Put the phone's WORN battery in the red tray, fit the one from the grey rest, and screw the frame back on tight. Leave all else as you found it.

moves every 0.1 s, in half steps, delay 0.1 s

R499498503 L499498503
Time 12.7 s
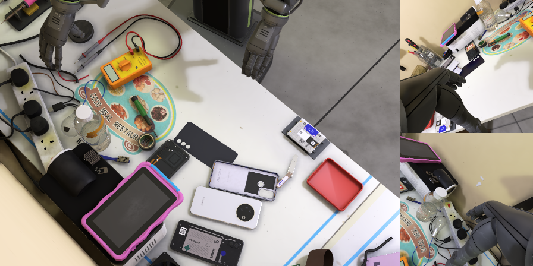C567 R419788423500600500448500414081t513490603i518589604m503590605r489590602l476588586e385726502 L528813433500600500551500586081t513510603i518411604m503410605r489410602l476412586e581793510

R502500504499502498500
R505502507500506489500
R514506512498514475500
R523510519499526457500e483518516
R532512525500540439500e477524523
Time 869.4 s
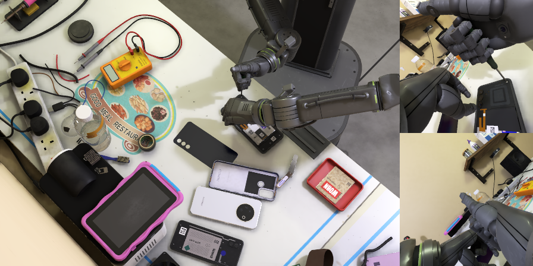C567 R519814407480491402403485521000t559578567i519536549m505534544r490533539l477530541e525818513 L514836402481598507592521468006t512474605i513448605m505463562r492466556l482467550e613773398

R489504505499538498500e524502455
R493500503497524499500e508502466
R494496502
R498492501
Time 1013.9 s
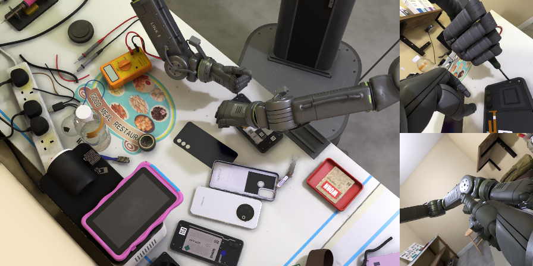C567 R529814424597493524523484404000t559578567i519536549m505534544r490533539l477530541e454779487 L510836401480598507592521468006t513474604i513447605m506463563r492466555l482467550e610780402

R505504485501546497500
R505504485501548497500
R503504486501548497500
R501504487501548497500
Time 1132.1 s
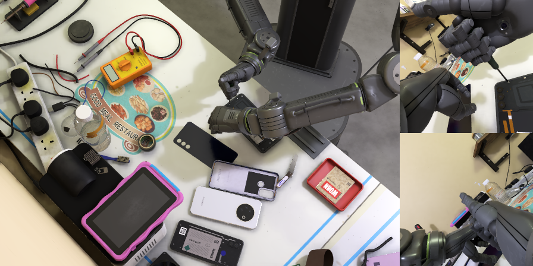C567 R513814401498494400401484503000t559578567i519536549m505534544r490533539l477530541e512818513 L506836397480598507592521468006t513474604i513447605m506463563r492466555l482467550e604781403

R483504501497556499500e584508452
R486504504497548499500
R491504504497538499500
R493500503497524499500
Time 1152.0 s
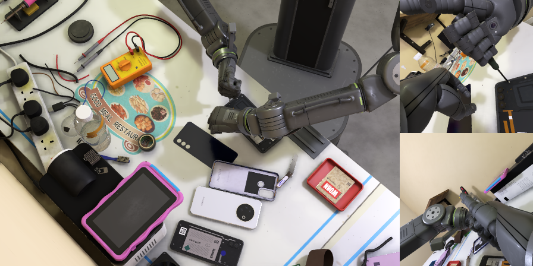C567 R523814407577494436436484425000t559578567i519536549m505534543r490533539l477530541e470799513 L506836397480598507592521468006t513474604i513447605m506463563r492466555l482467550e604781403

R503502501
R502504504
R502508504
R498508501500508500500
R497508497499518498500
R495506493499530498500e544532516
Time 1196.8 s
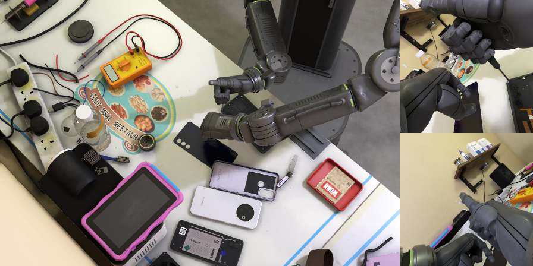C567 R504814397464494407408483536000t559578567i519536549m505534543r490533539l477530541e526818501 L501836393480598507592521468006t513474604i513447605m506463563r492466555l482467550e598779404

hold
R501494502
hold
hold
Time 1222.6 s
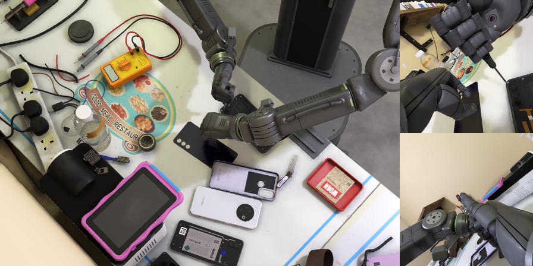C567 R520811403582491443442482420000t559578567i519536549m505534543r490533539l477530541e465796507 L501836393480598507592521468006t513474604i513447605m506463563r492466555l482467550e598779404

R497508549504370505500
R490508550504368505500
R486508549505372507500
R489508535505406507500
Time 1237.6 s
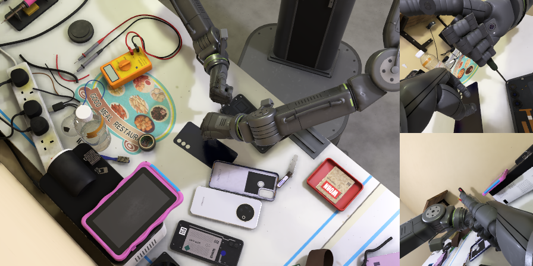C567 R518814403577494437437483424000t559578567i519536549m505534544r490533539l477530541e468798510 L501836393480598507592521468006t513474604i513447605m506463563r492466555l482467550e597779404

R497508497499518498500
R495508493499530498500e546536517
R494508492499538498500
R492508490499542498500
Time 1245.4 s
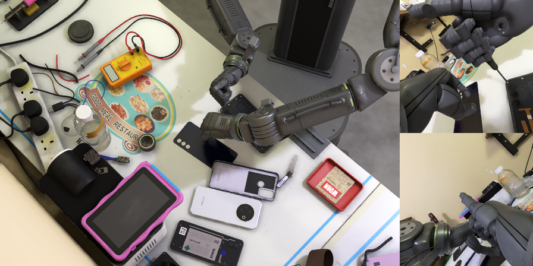C567 R511814398523495403404483478000t559577567i519536549m505534544r490533539l477530541e501815514 L501836393480598507592521468006t513474604i513447605m506463563r492466555l482467550e597779404

R486506497497546499500e567516470
R485506500497546499500e555512462
R485506500497546499500e552510459
R484506503497548499500e556508457
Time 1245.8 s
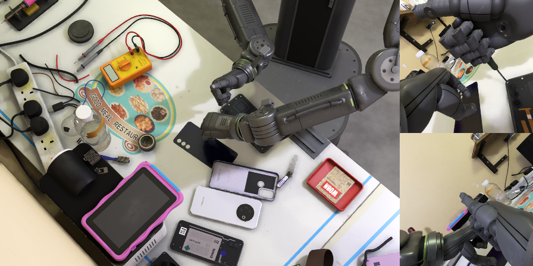C567 R508814397496495400402483505000t559577567i519536549m505534544r490533539l477530541e511818508 L501836393480598507592521468006t513474604i513447605m506463563r492466555l482467550e597779404

R484506503497546499500
R486506504497542499500
R491506504497534499500
R493506505497524499500
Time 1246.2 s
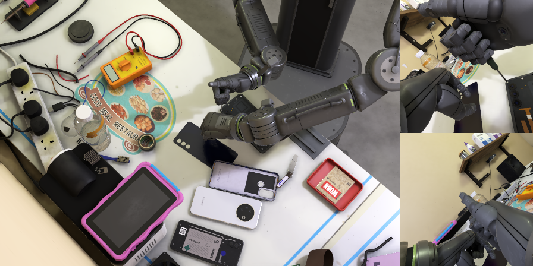C567 R505814397471495404406483530000t559577567i519536549m505534544r490533539l477530541e520819502 L501836393480598507592521468006t513474604i513447605m506463563r492466555l482467550e597779404

hold
hold
hold
R501500502
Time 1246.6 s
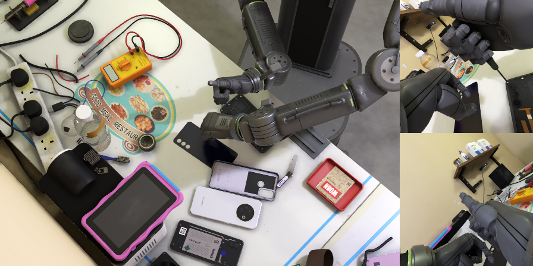C567 R504814397464495407408483537000t559577567i519536549m505534544r490533539l477530541e522819500 L501836393480598507592521468006t513474604i513447605m506463563r492466555l482467550e597779404

R500494500
R500490500
R501488502
R501490502498500501500
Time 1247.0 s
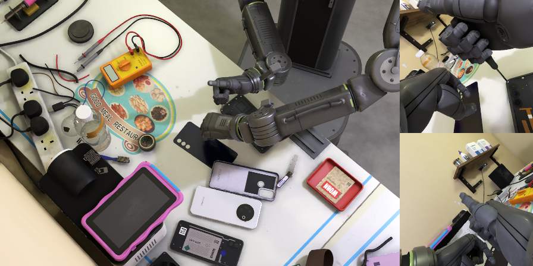C567 R504813397463495407408484537000t559578567i519536549m505534544r490533539l477530541e522819500 L501836393480598507592521468006t513474604i513447605m506463563r492466555l482467550e598779404

hold
hold
R501498502
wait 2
R512498502500466500500
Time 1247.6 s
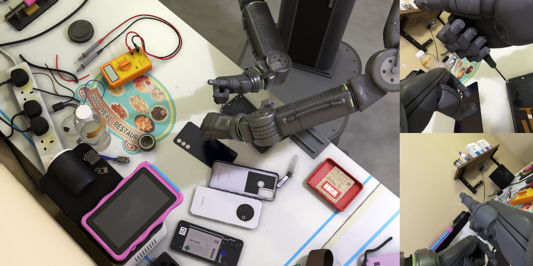C567 R504813397464494407409484537000t559578567i519536549m505534544r490533539l477530541e522819500 L501836393480598507592521468006t513474604i513447605m506463563r492466555l482467550e598779404

R524496501500430500500
R533496506500404500500e363482577
R537498511500396500500e340466567
R537500517500394500500
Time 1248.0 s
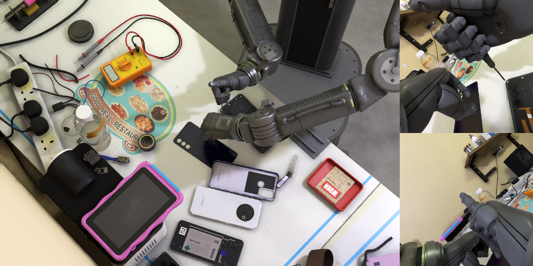C567 R509812397501494400401484500000t559578567i519536549m505534544r490533539l477530541e504816511 L501836393480598507592521468006t513474604i513447605m506463563r492466555l482467550e598779404

R536500519498392501500
R532500525498392501500
R527504528501398502500
R514510522505428502500
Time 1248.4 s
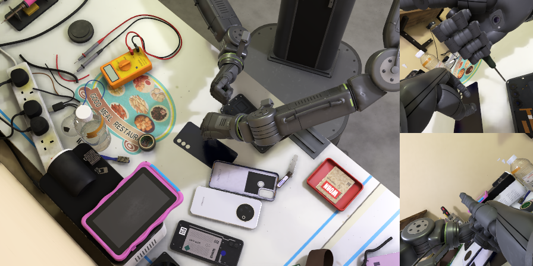C567 R517812400560492420420483442000t559578567i519536549m505534544r490533539l477530541e476804513 L501836393480598507592521468006t513474604i513447605m506463563r492466555l482467550e598779404

hold
R500506506503486501500
R503504503
hold
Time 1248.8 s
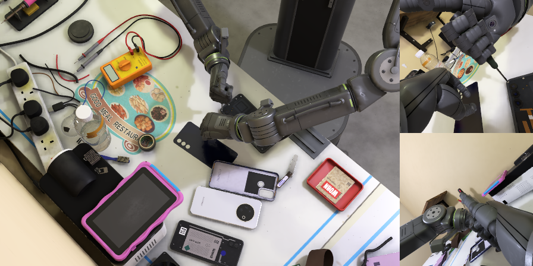C567 R518813403577494436436484425000t559578567i519536549m505534544r490533539l477530541e468798510 L501836393480598507592521468006t513474604i513447605m506463563r492466555l482467550e598779404

R503504501
hold
hold
hold
R501504502
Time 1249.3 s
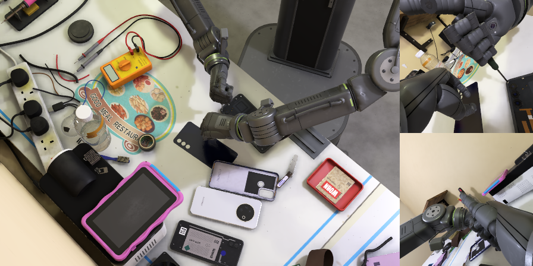C567 R518814403577494436436484425000t559578567i519536549m505534544r490533539l477530541e468798510 L501836393480598507592521468006t513474604i513447605m506463563r492466555l482467550e597779404

R499508503
R498508501500508500500
R497508497499518498500
R495506493499530498500
R494506492499538498500e561544520
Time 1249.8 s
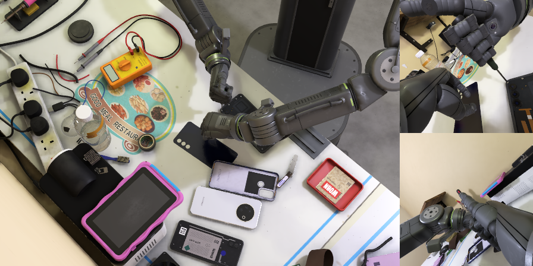C567 R517814402571494430430483430000t559578567i519536549m505534544r490533539l477530541e472801512 L501836393480598507592521468006t513474604i513447605m506463563r492466555l482467550e597779404

R492506490499544498500e571546518
R490506491499546498500e575546514
R488506492499546498500
R488506492499546498500
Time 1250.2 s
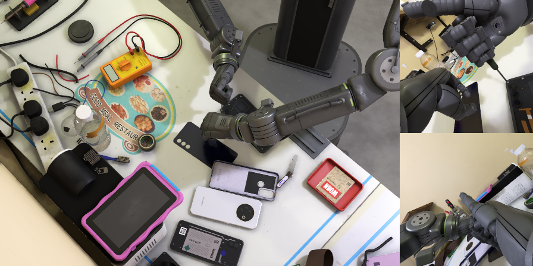C567 R515814400551495414415483450000t559578567i519536549m505534544r490533539l477530541e484809515 L501836393480598507592521468006t513474604i513447605m506463563r492466555l482467550e597779404

R488506492498548496500
R487506495499548498500
R486506497499548498500
R486506497499548498500
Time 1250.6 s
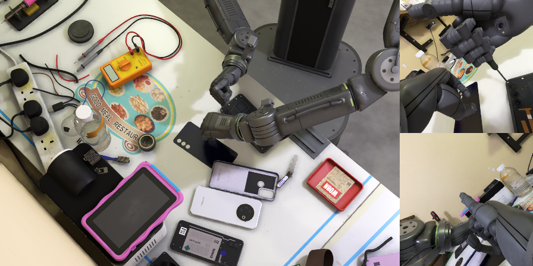C567 R512814398526495404405483475000t559577567i519536549m505534544r490533539l477530541e497814514 L501836393480598507592521468006t513474604i513447605m506463563r492466555l482467550e597779404

R486506497497548499500
R484506498497548499500
R485506500497548499500e558512463
R485506500497546499500e552510459
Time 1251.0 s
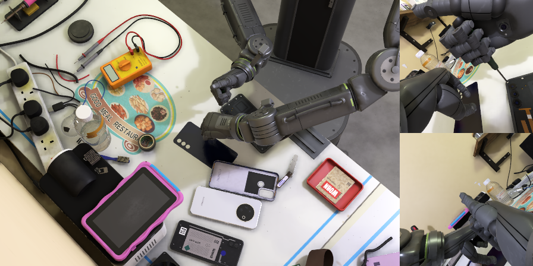C567 R508814397499495400401483502000t559577567i519536549m505534544r490533539l477530541e510818510 L501836393480598507592521468006t513474604i513447605m506463563r492466555l482467550e597779404

R486506502497546499500e553508456
R486506502497546499500
R486506504497542499500
R491506504497536499500
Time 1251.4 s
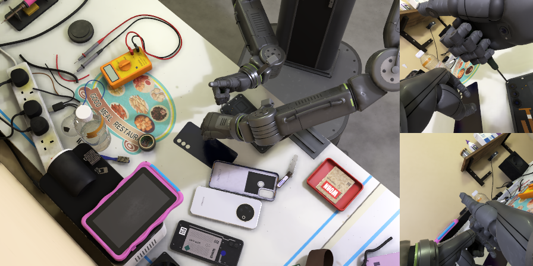C567 R505814397473495404405483527000t559577567i519536549m505534544r490533539l477530541e519819503 L501836393480598507592521468006t513474604i513447605m506463563r492466555l482467550e597779404

R493506505
R497506503497512499500
hold
hold
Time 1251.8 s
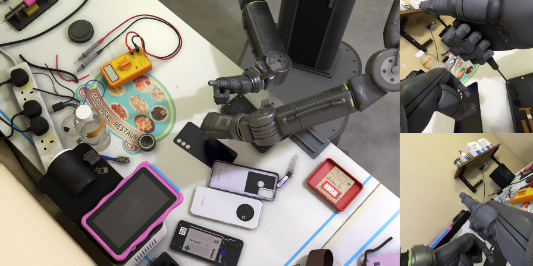C567 R504814397464495407408483536000t559577567i519536549m505534544r490533539l477530541e522819501 L501836393480598507592521468006t513474604i513447605m506463563r492466555l482467550e597779404

hold
R501500502
R500494500
R498490501
R501488502
R501490502
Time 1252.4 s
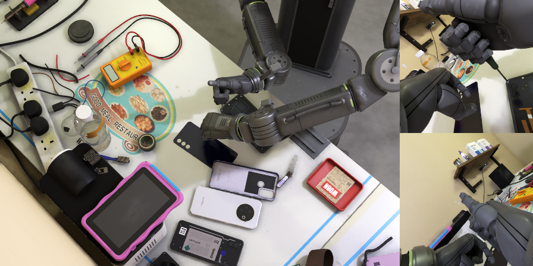C567 R504814397464494407408484537000t559577567i519536549m505534544r490533539l477530541e523819500 L501836393480598507592521468006t513474604i513447605m506463563r492466555l482467550e598779404

hold
hold
R501498502
hold
hold
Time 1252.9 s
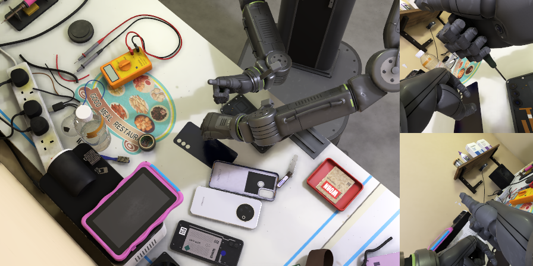C567 R504813397464494407408484537000t559577567i519536549m505534544r490533539l477530541e523819500 L501836393480598507592521468006t513474604i513447605m506463563r492466555l482467550e598779404

R512498502500466500500
R524496501500430500500e394492558
R533496506500404500500e348480572
R535498511500396500500e331462562
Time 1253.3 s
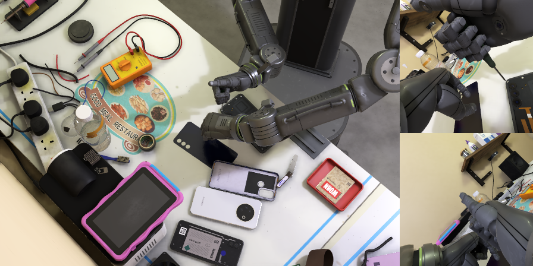C567 R508812397494494400402484507000t559577567i519536549m505534544r490533539l477530541e510818508 L501836393480598507592521468006t513474604i513447605m506463563r492466555l482467550e598779404

R536500518500394500500
R535500520498392501500
R532502525499392503500
R527506528501398502500
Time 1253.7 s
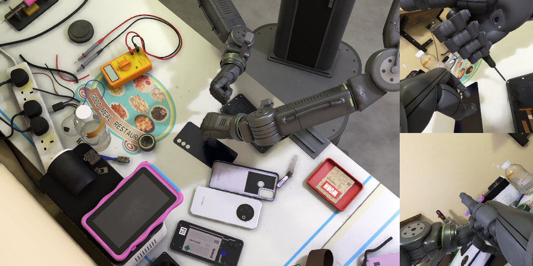C567 R516812400553492416416483448000t559578567i519536549m505534544r490533539l477530541e481807514 L501836393480598507592521468006t513474604i513447605m506463563r492466555l482467550e597779404

R516510522505428502500
R505508513
R502506506503486501500
R502504504
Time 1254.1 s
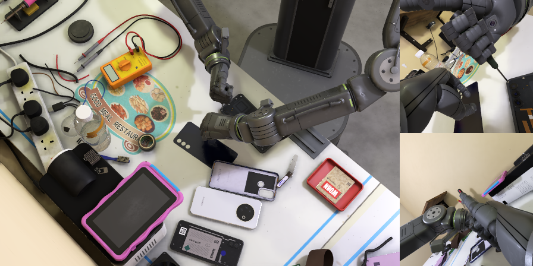C567 R518813403577494436436484425000t559578567i519536549m505534544r490533539l477530541e468798510 L501836393480598507592521468006t513474604i513447605m506463563r492466555l482467550e598779404

hold
R501502502
R503502501
hold
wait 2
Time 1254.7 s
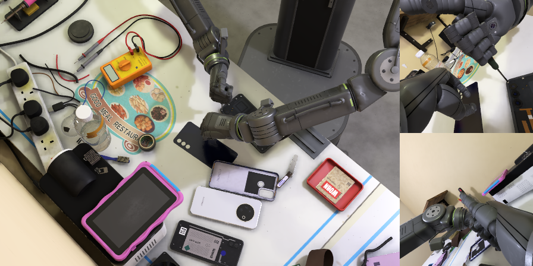C567 R518814403577494436436484425000t559578567i519536549m505534544r490533539l477530541e468798510 L501836393480598507592521468006t513474604i513447605m506463563r492466555l482467550e597779404

R503496501
R503492501
hold
R503492501
hold
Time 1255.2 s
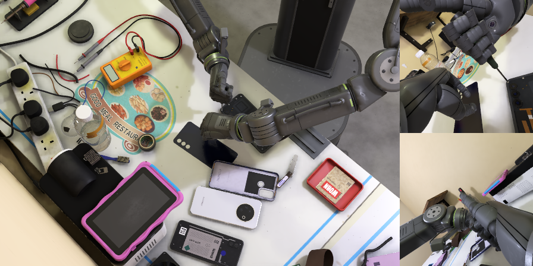C567 R518813403577494436436484425000t559578567i519536549m505534544r490533539l477530541e468798510 L501836393480598507592521468006t513474604i513447605m506463563r492466555l482467550e597779404

R500498500
hold
R501502502
R503502501
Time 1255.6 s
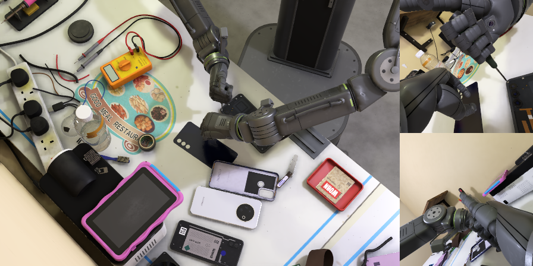C567 R518813403577494436436484425000t559578567i519536549m505534544r490533539l477530541e468798510 L501836393480598507592521468006t513474604i513447605m506463563r492466555l482467550e598779404

R503504501
hold
R503504501
hold
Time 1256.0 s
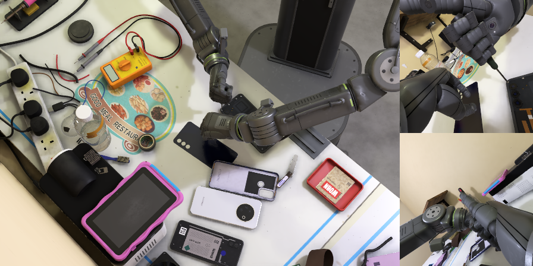C567 R518814403577494436436484425000t559578567i519536549m505534544r490533539l477530541e468798510 L501836393480598507592521468006t513474604i513447605m506463563r492466555l482467550e598779404

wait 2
R501504502
R499508503
R498508501500508500500
R498508496500518500500
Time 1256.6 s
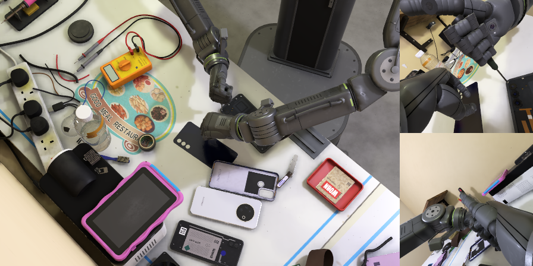C567 R518814403576494436436483425000t559577567i519536549m505534544r490533539l477530541e468798510 L501836393480598507592521468006t513474604i513447605m506463563r492466555l482467550e597779404

R495506493499530498500e545536518
R492506492499538498500
R492506492499544498500
R490506491499546498500
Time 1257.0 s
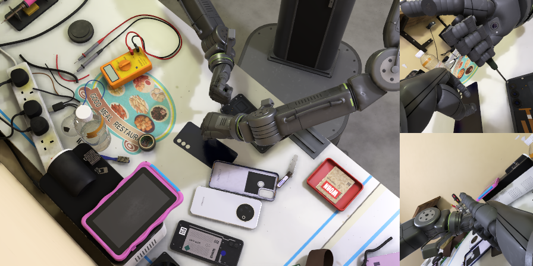C567 R516814401562495422423483439000t559577567i519536549m505534544r490533539l477530541e477805514 L501836393480598507592521468006t513474604i513447605m506463563r492466555l482467550e597779404

R490506491499546498500
R488506492499546498500
R487506495498548496500
R487506495498548496500
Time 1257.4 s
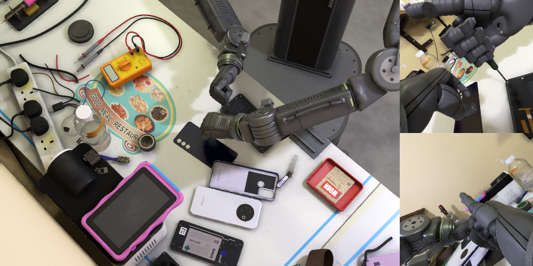C567 R513814399539495408409483462000t559577567i519536549m505534544r490533539l477530541e490812515 L501836393480598507592521468006t513474604i513447605m506463563r492466555l482467550e597779404

R488506496499548498500
R486506497499548498500
R486506497499548498500
R484506498497546499500e565518468
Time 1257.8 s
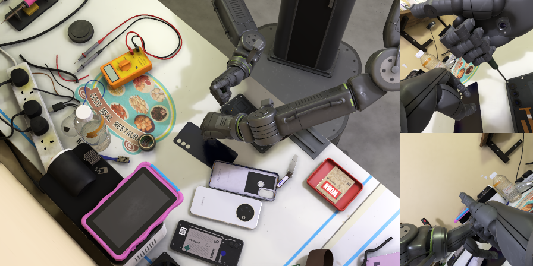C567 R510814398513495401402483488000t559577567i519536549m505534544r490533539l477530541e504816513 L501836393480598507592521468006t513474604i513447605m506463563r492466555l482467550e597779404

R485506500497546499500e554514462
R486506502497548499500e552510459
R486506502497548499500
R486506502497546499500
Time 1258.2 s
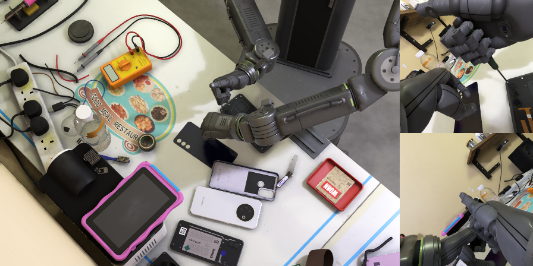C567 R507814397486495401403483515000t559577567i519536549m505534544r490533539l477530541e513818506 L501836393480598507592521468006t513474604i513447605m506463563r492466555l482467550e597779404

R486506504497542499500
R489506505497534499500e554502469
R493506505497522499500
R497506503497512499500
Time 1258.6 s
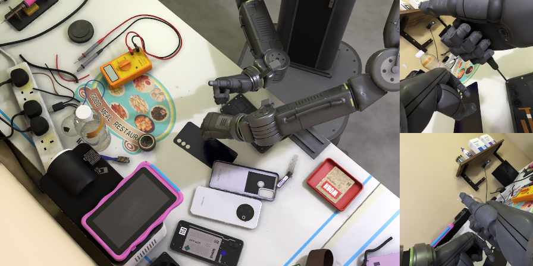C567 R504814398466495406408483534000t559577567i519536549m505534543r490533539l477530541e522819501 L501836393480598507592521468006t513474604i513447605m506463563r492466555l482467550e597779404

hold
hold
hold
R499500503
R498494501
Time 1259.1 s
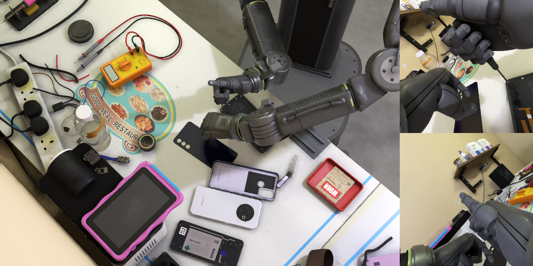C567 R504814398464495407408483536000t559577567i519535549m505534543r490533539l477530541e523819501 L501836393480598507592521468006t513474604i513447605m506463563r492466555l482467550e597779404

R498490501
R501488502
R501488502
hold
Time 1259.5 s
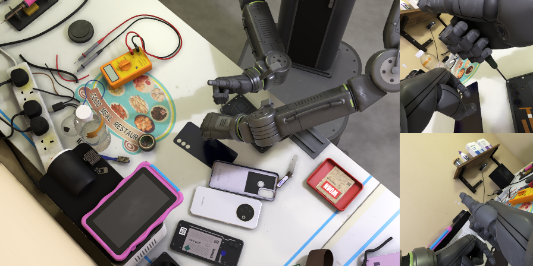C567 R504813397464494407408484537000t559577567i519536549m505534543r490533539l477530541e523819501 L501836393480598507592521468006t513474604i513447605m506463563r492466555l482467550e598779404

hold
R501500502
hold
hold
R490494506
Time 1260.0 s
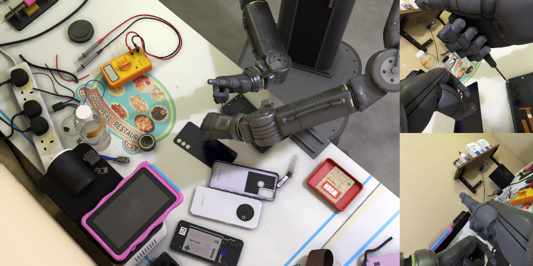C567 R504813397464494407408484537000t559577567i519536549m505534543r490533539l477530541e523819501 L501836393480598507592521468006t513474604i513447605m506463563r492466555l482467550e598779404

R476492510500492500500 L497498503500498500500
R466492517500468500500e428498550 L471498514500492500500
R461496521500440500500e371486576 L442498527500484500500
R461498527500420500500e334464591 L418498537500480500500
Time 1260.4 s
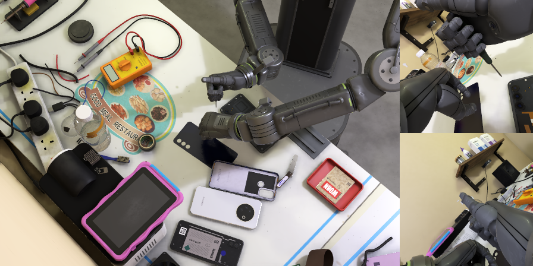C567 R499812399479494402404484522000t559577567i519536549m505534543r490533539l477530541e513818508 L497836394480598506593521471006t513474604i513447605m506463563r492466555l482467550e594778405

R462498533500412500500e319440587 L410498538500478500500
R463498537500412500500e316416573 L408498539498476501500
R464498539498412501500 L415498536498478501500
R461498540498410501500 L442498527498484501500
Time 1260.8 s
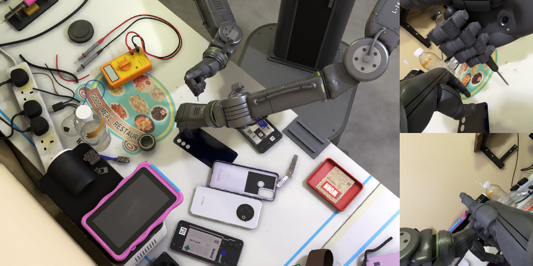C567 R494811405530493405406484471000t559577567i519536549m505534543r490533539l477530541e481806522 L481836401480598504597521484006t513474604i513447605m506463563r492466555l482467550e581776411

R459502541501416502500
R464508533504440500500 L493498505
R474514520504468500500
R489514509
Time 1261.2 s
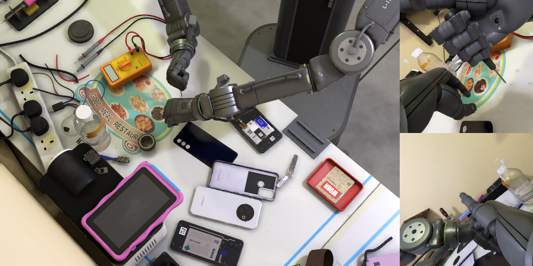C567 R489813411564494423424484437000t559577567i519536549m505534543r490533539l477530541e461788522 L477836402480598503597521487006t513474604i513447605m506463563r492466555l482467550e578776413

R497512503
hold
hold
hold
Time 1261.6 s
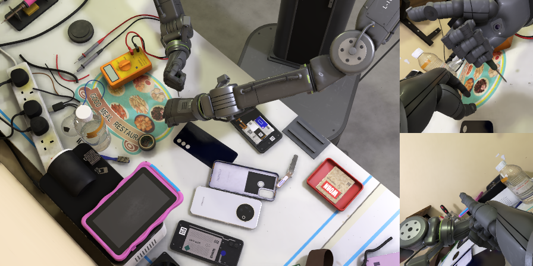C567 R488815411565494424424484436000t559577567i519536549m505534543r490533539l477530541e461788521 L477836402479598502597521487006t513474604i513447605m506463563r492466555l482467550e578776413

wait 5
R503500503
R504502505
hold
R505502502
R505502502
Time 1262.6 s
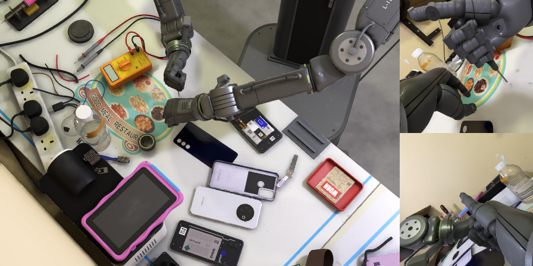C567 R488815412565494424424484436000t559577567i519536549m505534543r490533539l477530541e461788521 L477836402479598502597521487006t513474604i513447605m506463563r492466555l482467550e578776413

R507502501
hold
R505498502
R505498502
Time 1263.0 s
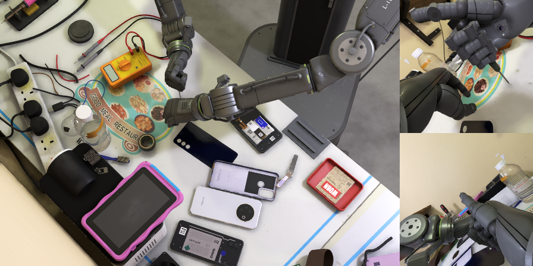C567 R489816412565494424424484436000t559577567i519536549m505534543r490533539l477530541e461788521 L477836402479598502597521487006t513474604i513447605m506463563r492466555l482467550e578776413

hold
R503496501
R503492501
R503488501
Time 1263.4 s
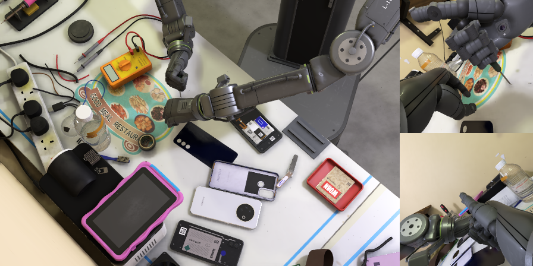C567 R489815412565494424424484436000t559577567i519536549m505534543r490533539l477530541e461788521 L477836402479598502597521487006t513474604i513447605m506463563r492466555l482467550e578776413

R503486501
R503484501
R503484501
R503488501
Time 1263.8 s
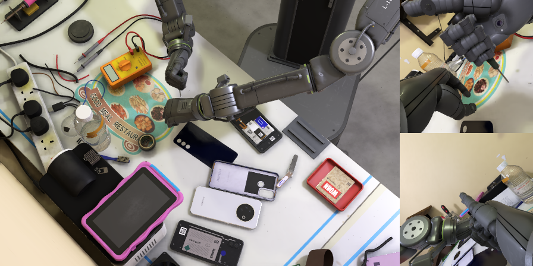C567 R489813412565494424424484436000t559577567i519536549m505534543r490533539l477530541e461787522 L477836402479598502597521487006t513474604i513447605m506463563r492466555l482467550e578776413

R503492501
hold
hold
hold
